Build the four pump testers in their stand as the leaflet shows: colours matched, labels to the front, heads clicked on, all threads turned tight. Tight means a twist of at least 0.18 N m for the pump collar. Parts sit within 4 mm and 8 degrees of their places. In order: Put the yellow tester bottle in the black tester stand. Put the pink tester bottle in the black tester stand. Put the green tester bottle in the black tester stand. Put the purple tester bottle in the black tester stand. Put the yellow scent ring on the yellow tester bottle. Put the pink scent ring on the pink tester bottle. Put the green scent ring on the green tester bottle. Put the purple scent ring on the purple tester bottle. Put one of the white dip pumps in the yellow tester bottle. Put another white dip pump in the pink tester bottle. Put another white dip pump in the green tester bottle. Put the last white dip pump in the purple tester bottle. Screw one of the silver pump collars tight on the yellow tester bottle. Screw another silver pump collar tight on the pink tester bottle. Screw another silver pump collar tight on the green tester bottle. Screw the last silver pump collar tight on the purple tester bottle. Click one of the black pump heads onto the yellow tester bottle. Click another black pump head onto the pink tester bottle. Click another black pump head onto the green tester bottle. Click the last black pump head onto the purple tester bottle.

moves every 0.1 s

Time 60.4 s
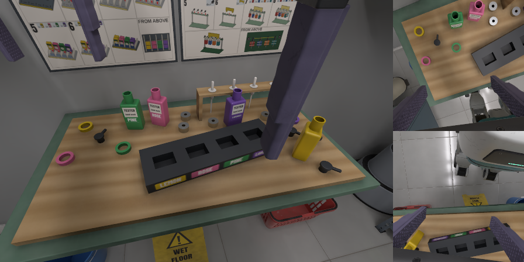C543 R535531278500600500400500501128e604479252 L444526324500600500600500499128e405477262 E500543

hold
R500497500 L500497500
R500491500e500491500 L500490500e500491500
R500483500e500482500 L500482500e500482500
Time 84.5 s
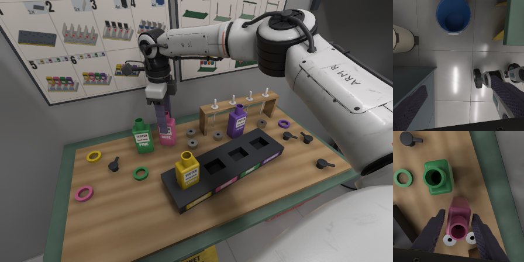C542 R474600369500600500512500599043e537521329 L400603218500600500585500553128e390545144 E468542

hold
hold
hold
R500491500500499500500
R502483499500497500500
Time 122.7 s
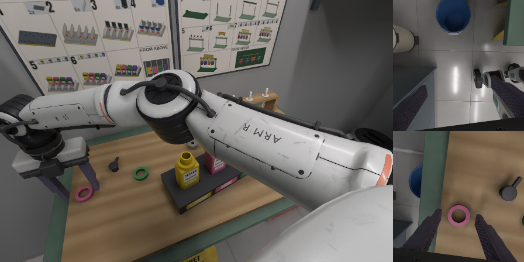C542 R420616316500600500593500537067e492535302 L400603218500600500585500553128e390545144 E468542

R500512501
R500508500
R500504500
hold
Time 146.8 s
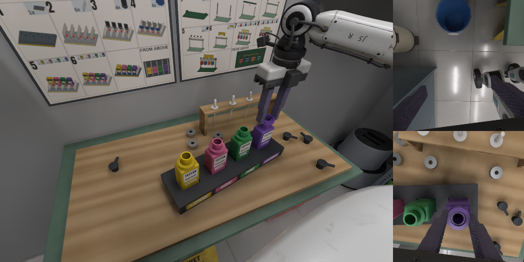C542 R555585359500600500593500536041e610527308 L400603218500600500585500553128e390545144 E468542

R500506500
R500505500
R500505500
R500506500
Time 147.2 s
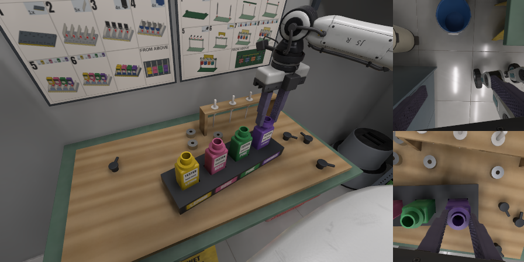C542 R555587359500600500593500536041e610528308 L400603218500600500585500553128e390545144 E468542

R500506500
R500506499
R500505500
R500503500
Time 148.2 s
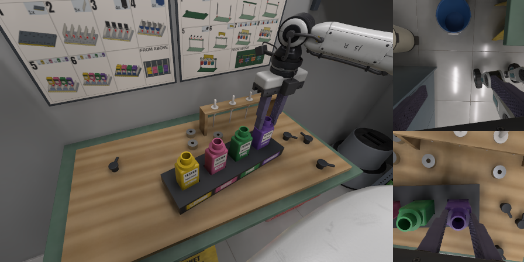C542 R555590358500600500593500537041e610528308 L400603218500600500585500553128e390545144 E468542

hold
hold
hold
hold
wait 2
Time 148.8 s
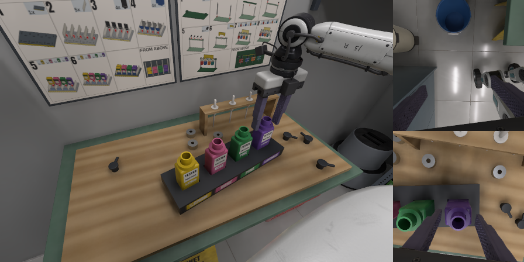C542 R555590358500600500593500537067e610528308 L400603218500600500585500553128e390545144 E468542

R500490500
R499479501500500500462
R494473505
R487472510
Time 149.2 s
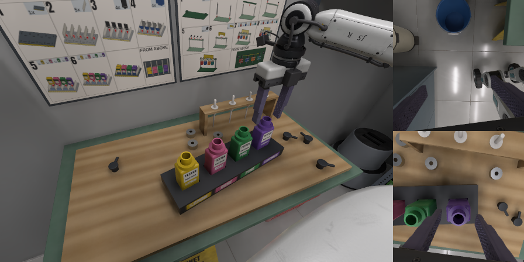C542 R554583359500600500593500537067e609526309 L400603218500600500585500553128e390545144 E468542

R475479518e475478518
R465488526e464474523
R460494531
R460498531
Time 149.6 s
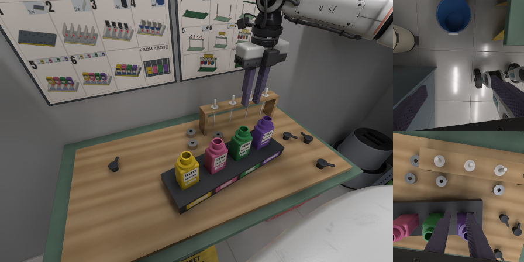C542 R542576368500600500593500536029e594516319 L400603218500600500585500553128e390545144 E468542

R460499531
R460500531
R463503528
R470508523
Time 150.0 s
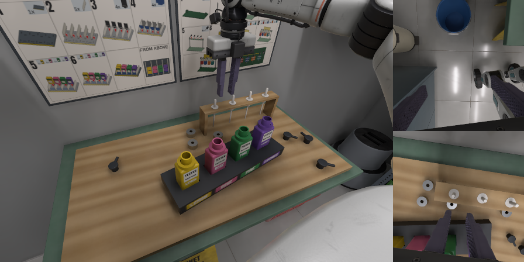C542 R525575381500600499593500537029e572513327 L400603218500600500585500553128e390545144 E468542

R481513515
R491515508
R498510504
hold
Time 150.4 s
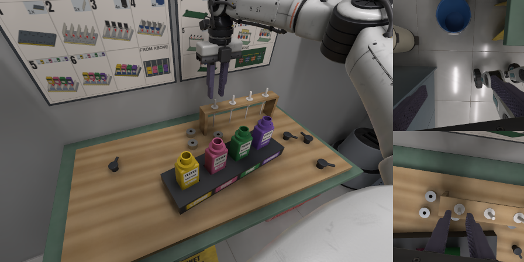C542 R517581387500600500593500537029e565516329 L400603218500600500585500553128e390545144 E468542

hold
hold
R500508501
R500516502
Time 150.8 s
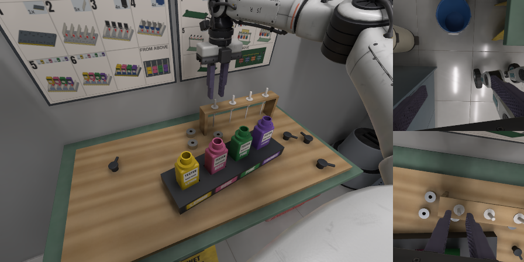C542 R517581387500600500593500537029e565516329 L400603218500600500585500553128e390545144 E468542

R500520502
R500518501
R500513500
R501509499
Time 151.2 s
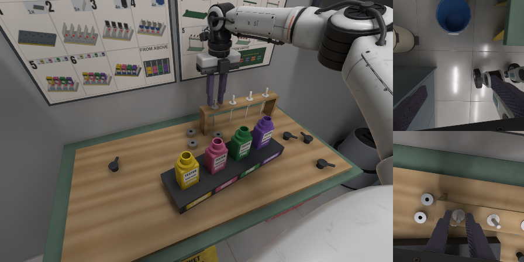C542 R517589388500600500593500536029e566520330 L400603218500600500585500553128e390545144 E468542

R500505500
hold
hold
R500500500500500500470
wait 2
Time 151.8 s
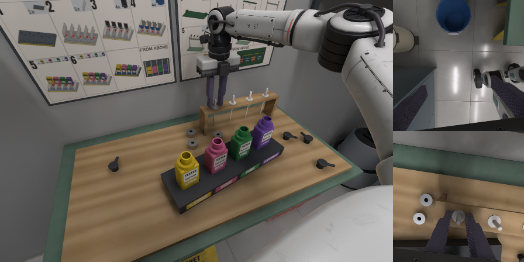C542 R517591388500600500593500536029e566520330 L400603218500600500585500553128e390545144 E468542

hold
hold
hold
hold
hold
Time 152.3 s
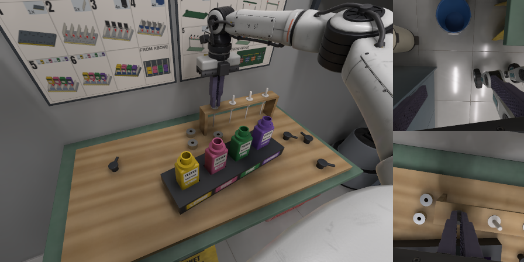C542 R517591388500600500593500536007e566520330 L400603218500600500585500553128e390545144 E468542

R500490499
R500478500
R500465500e495483497
R500458499
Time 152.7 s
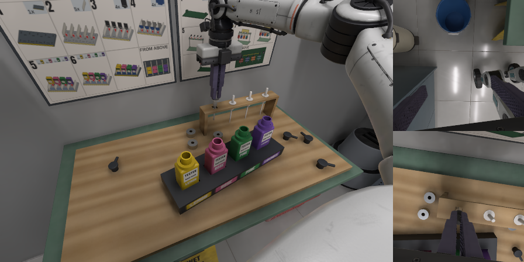C542 R517579388500600500593500537007e565516329 L400603218500600500585500553128e390545144 E468542

R499453499
R498453496
R493462482
R488473466
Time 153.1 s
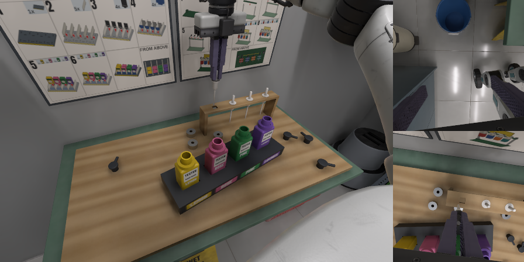C542 R515561382500600501593500536007e564508327 L400603218500600500585500553128e390545144 E468542

R486483457
R484489452
R483491451
R483492451e508489493
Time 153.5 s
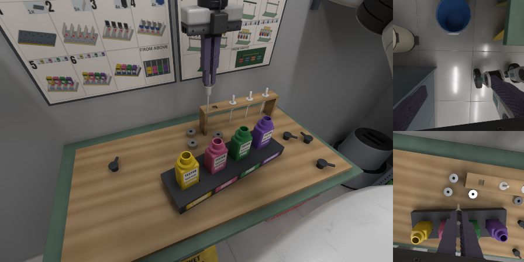C542 R508556362500600501593500537007e571504324 L400603218500600500585500553128e390545144 E468542

R482492450
R482492450
R482492450
R482492450
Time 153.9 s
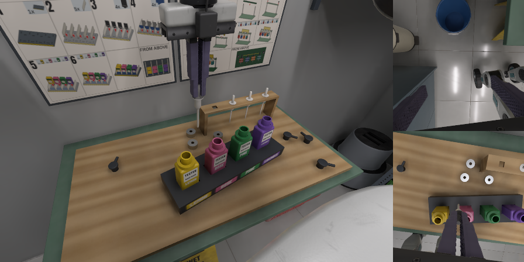C542 R500552340500600501593500536007e572499321 L400603218500600500585500553128e390545144 E468542

R483494451
R483499454
R487514466e493495499
R493529480e497502502
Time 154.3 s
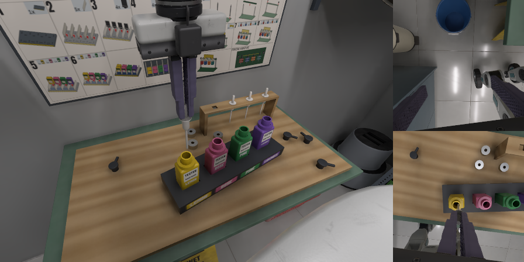C542 R494555323500600501593499537007e569495320 L400603218500600500585500553128e390545144 E468542

R498538492
R500539498
R500532500
R499522500
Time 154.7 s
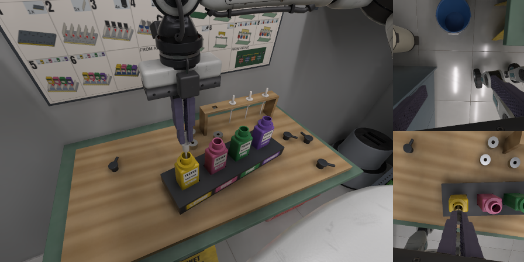C542 R494570322500600500593500536007e569500322 L400603218500600500585500553128e390545144 E468542

R500511500
R500503500
hold
hold
R500507501
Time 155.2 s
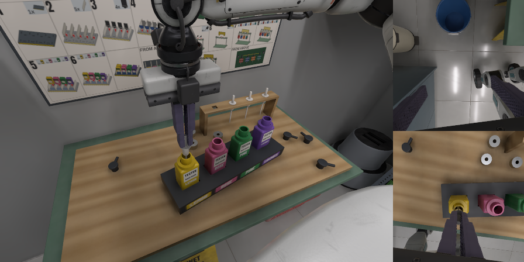C542 R494572322500600500593500536007e569501323 L400603218500600500585500553128e390545144 E468542

R500515501
R500517500
R501515500
R501512500
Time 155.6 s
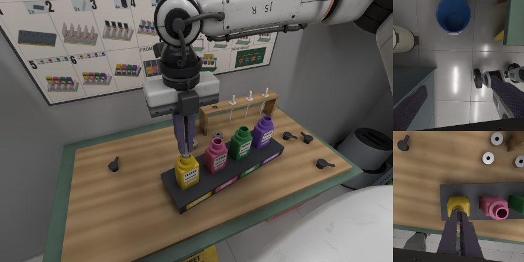C542 R494579322500600500593500536007e569504324 L400603218500600500585500553128e390545144 E468542

R500509500
hold
hold
R500501500
hold
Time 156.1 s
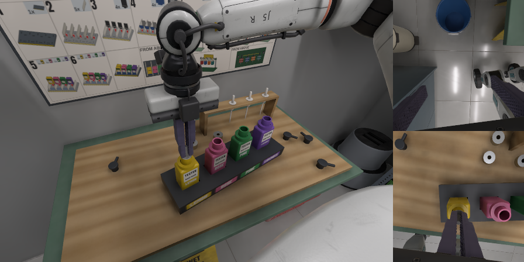C542 R494581322500600500593500536007e569505325 L400603218500600500585500553128e390545144 E468542

R500501500500500500523
hold
hold
hold
hold
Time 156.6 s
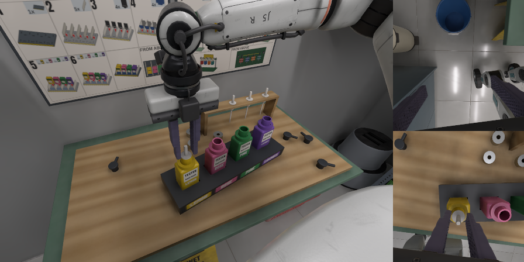C542 R494581322500600500593500536030e569505325 L400603218500600500585500553128e390545144 E468542

hold
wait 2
R500489500
R501479501
R504474507e505490494
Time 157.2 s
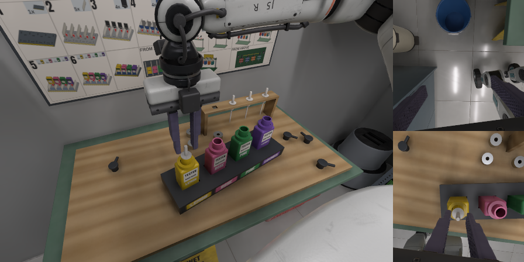C542 R494577322500600500593500536030e569503324 L400603218500600500585500553128e390545144 E468542

R508475516
R516484529
R523494540
R526501545
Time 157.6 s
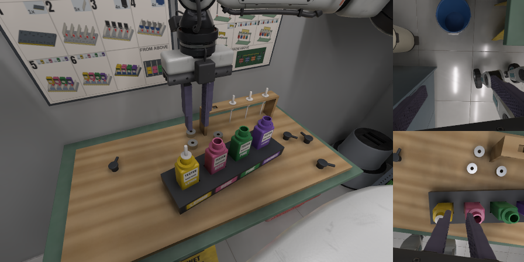C542 R502569336499600500593501536030e575504322 L400603218500600500585500553128e390545144 E468542

R526504545
R525504545e510508500
R525504545e507506500
R525504545e504506501
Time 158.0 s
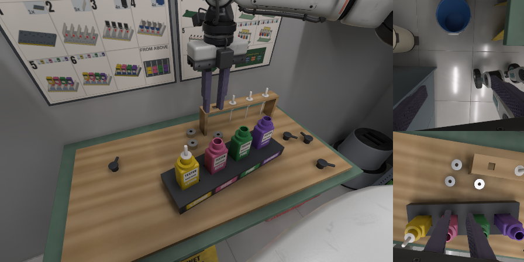C542 R514571356500600499593501536030e580508323 L400603218500600500585500553128e390545144 E468542

R525504545
R525504546
R525504546
R525504545
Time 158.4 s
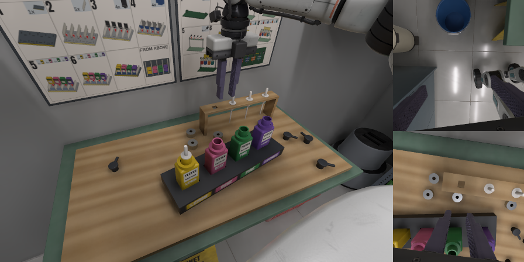C542 R525573376499600499593501536030e580512324 L400603218500600500585500553128e390545144 E468542

R525505544
R522508540
R517511534
R511514522501500499500
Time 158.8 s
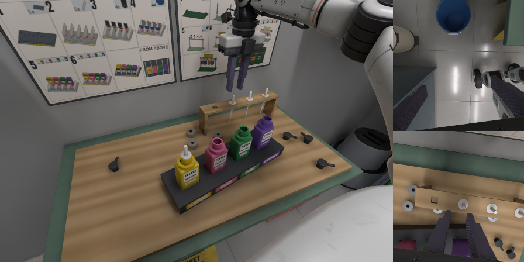C542 R534577392500600499593501536030e573515327 L400603218500600500585500553128e390545144 E468542

R504515511
R501510504
hold
hold
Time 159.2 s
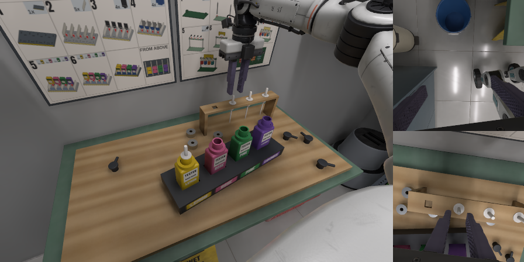C542 R535581394500600500593500536030e571517328 L400603218500600500585500553128e390545144 E468542

hold
hold
R499508502
R499516503
R499520502
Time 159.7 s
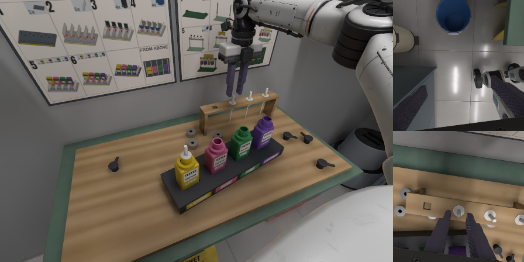C542 R535584394500600500593500536030e571519329 L400603218500600500585500553128e390545144 E468542

R500518501
R500514500
R500510500
hold
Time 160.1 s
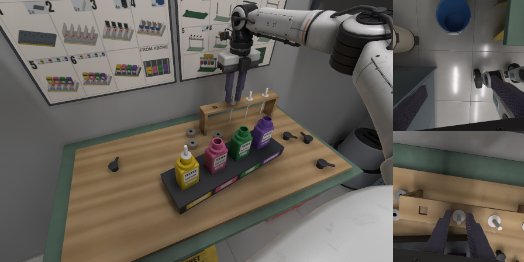C542 R535591395500600500593500537030e571521329 L400603218500600500585500553128e390545144 E468542

hold
R500500500500500500470
hold
hold
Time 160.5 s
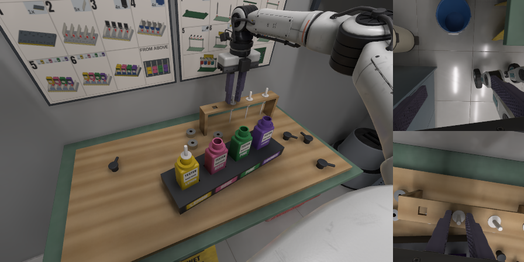C542 R535591395500600500593500537017e571521329 L400603218500600500585500553128e390545144 E468542

hold
hold
hold
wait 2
R500490500
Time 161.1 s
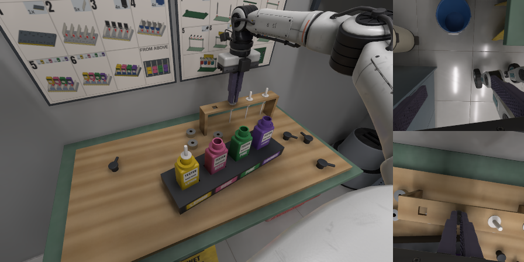C542 R535591395501600500593500537007e571521329 L400603218500600500585500553128e390545144 E468542

R500479500
R500468500e497485496
R500461500e493482496
R500455500
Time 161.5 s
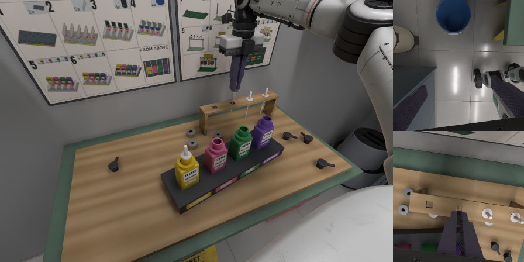C542 R535575395500600500593500536007e570516328 L400603218500600500585500553128e390545144 E468542

R499454497
R495461485
R491471472
R488480461
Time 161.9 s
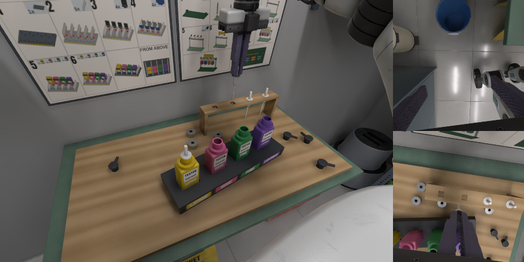C542 R533561388501600501593499537007e571508326 L400603218500600500585500553128e390545144 E468542

R486487455
R485490453
R484491452
R483491452e514493491
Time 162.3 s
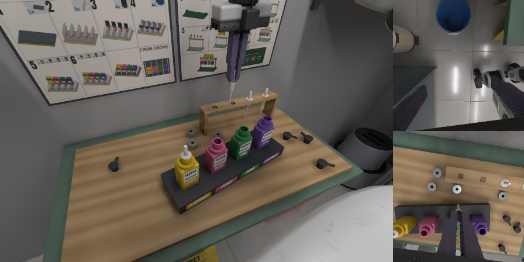C542 R526555368501600501593499537007e582506321 L400603218500600500585500553128e390545144 E468542

R484492452e510492492
R484492452e508493493
R484492453
R485495454
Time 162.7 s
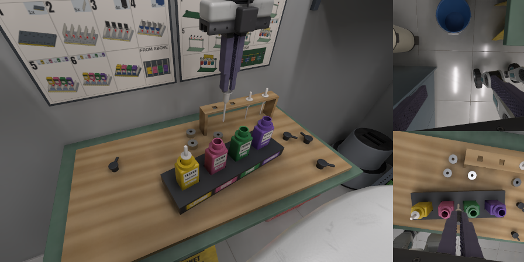C542 R518552345501600501593499537007e585503318 L400603218500600500585500553128e390545144 E468542

R486502456
R490516470
R494531485
R497538494
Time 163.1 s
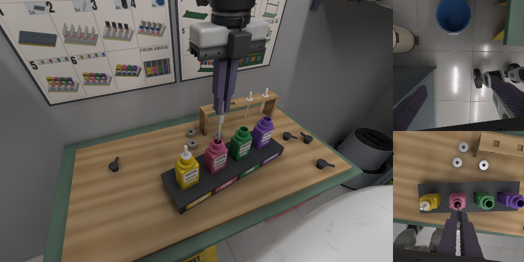C542 R515558334501600501593499537007e586504318 L400603218500600500585500553128e390545144 E468542

R499537498e505511503
R500530500e504507501
R500521500e501507502
R500511500e501505501
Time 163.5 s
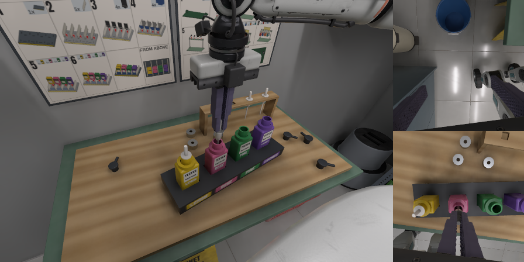C542 R514572334501600500593500537007e588507319 L400603218500600500585500553128e390545144 E468542

R500503500
hold
hold
R500507501
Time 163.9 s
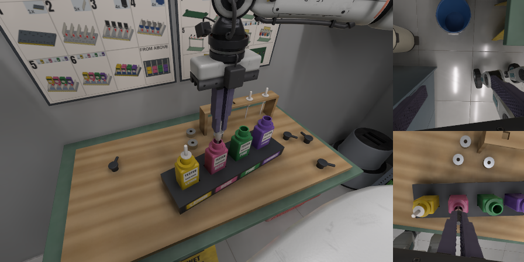C542 R514572334500600500593500537007e588508319 L400602218500600500585500553128e390545144 E468542

R499515501
R499517500
R500515500
R500512500
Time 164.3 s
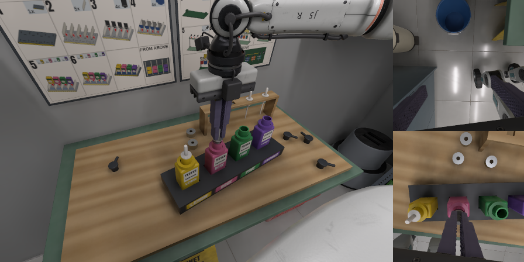C542 R514579334501600500593500536007e588510320 L400602218500600500585500553128e390545144 E468542

R500509500
R500505500
hold
hold
R500500500500500500523
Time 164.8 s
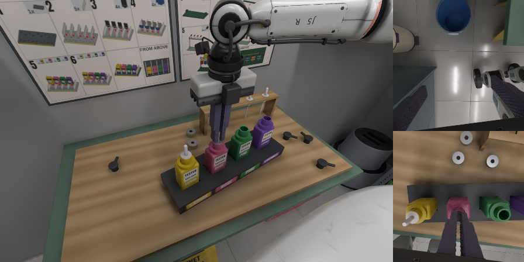C542 R514581334500600500593500537007e588511320 L400602218500600500585500553128e390545144 E468542

hold
hold
hold
hold
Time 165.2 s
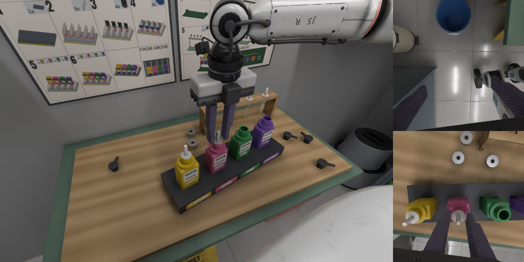C542 R514581334500600500593500536030e588511320 L400602218500600500585500553128e390545144 E468542

hold
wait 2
R500489500
R501478501
R505474509501500500500
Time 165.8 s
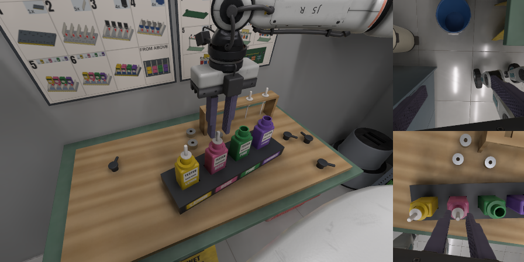C542 R514576334500600500593500537030e588510320 L400602218500600500585500553128e390545144 E468542

R511476519
R518486533501500501500e510501495
R524496543502500501500e511505496
R527502547502500500500e509508498
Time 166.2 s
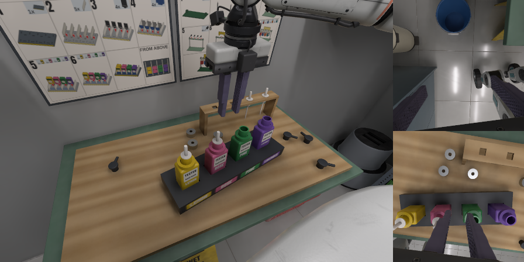C542 R523570350499600502593500537030e592510318 L400603218500600500585500553128e390545144 E468542

R527504548502500500500e506508500
R527505548502500500500e503507501
R527505548502500501500e500505502
R527505548503500501500
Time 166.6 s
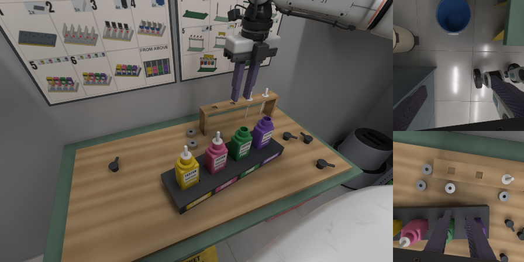C542 R534572368498600503593501537030e593513318 L400603218500600500585500553128e390545144 E468542

R527504549
R527505548503500500500
R526506547503500500500
R523508544503500500500
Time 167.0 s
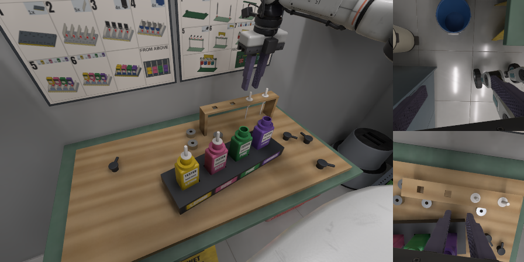C542 R547574392497600506593501536030e588515322 L400603218500600500585500553128e390545144 E468542

R519512538503500500500
R513516525503500500500
R506516513
R501510505502500500500
